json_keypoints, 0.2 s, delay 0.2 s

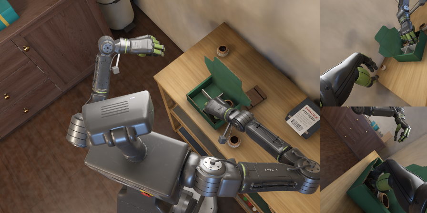R 363 -117 44, 23 21 -95, 25 93 26, 0, tips 15 40 124, 23 52 125, 6 53 125, -10 42 56, -22 42 51. L 487 157 192, 37 -40 -84, -23 83 -50, 16, tips 15 -31 124, 24 -62 125, 6 -62 125, -10 -40 66, -21 -39 60. Base. Camera -139 -292 1450, 30 26 -92, 37 -92 -14
{"right": {"points": [336.3, -142.0, 158.3, 360.9, -126.2, 41.5, 365.8, -107.5, 46.8], "thumb": [14.8, 40.1, 123.9], "index": [23.2, 52.3, 125.4], "middle": [6.0, 52.9, 124.8], "ring": [-10.4, 42.3, 56.0], "little": [-22.1, 42.0, 51.0]}, "left": {"points": [442.6, 204.5, 292.6, 483.1, 171.6, 183.0, 491.4, 141.5, 201.1], "thumb": [15.1, -31.2, 124.4], "index": [23.6, -62.1, 125.5], "middle": [6.3, -62.3, 125.3], "ring": [-9.7, -40.2, 66.4], "little": [-21.3, -39.0, 59.8]}, "base": [0.0, 0.0, 0.000]}

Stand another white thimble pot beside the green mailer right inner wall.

{"right": {"points": [336.6, -143.7, 157.3, 361.0, -128.1, 40.4, 366.0, -109.4, 45.7], "thumb": [14.8, 43.1, 122.9], "index": [23.2, 50.4, 124.4], "middle": [6.0, 51.9, 123.8], "ring": [-10.6, 42.4, 55.8], "little": [-21.7, 42.0, 50.8]}, "left": {"points": [442.7, 204.4, 292.6, 483.0, 171.7, 182.9, 491.5, 141.3, 201.2], "thumb": [15.2, -31.0, 124.4], "index": [23.9, -62.4, 125.6], "middle": [6.0, -62.6, 125.5], "ring": [-9.7, -40.3, 66.0], "little": [-21.0, -39.3, 60.0]}, "base": [0.0, 0.1, 0.000]}
